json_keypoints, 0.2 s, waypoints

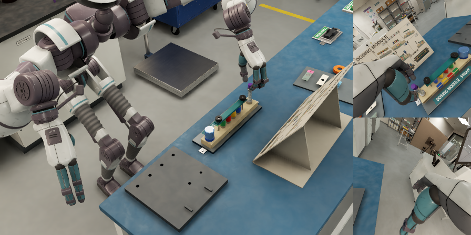R 703 -563 296, 0 1 -100, 86 -50 -1, 119, tips 21 -14 152, 30 130 154, 6 130 155. L 731 214 140, -1 -1 -100, -98 21 0, 35, tips 21 -30 153, 34 -85 154, 9 -86 154. Base. Camera 1399 -837 1116, -53 51 -68, 74 67 -7
{"right": {"points": [703.4, -564.4, 415.8, 643.0, -528.4, 296.2, 763.2, -598.2, 295.4], "thumb": [21.3, -13.6, 151.9], "index": [29.9, 129.6, 153.6], "middle": [5.7, 130.3, 154.5]}, "left": {"points": [731.5, 214.9, 260.2, 703.9, 219.5, 140.3, 757.7, 207.8, 140.2], "thumb": [21.1, -30.0, 153.0], "index": [33.7, -85.2, 154.4], "middle": [9.4, -85.6, 154.1]}, "base": [0.0, 0.0, 0.000]}

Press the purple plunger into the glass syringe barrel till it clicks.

{"right": {"points": [703.0, -564.6, 415.8, 642.7, -528.6, 296.2, 762.9, -598.4, 295.4], "thumb": [21.2, -13.5, 151.9]}, "left": {"points": [724.4, 212.1, 291.2, 687.9, 218.8, 171.4, 759.4, 203.2, 171.1], "thumb": [21.1, -19.0, 153.0], "index": [33.7, -96.2, 154.4], "middle": [9.4, -95.6, 154.1]}, "base": [0.1, -0.1, 0.000]}
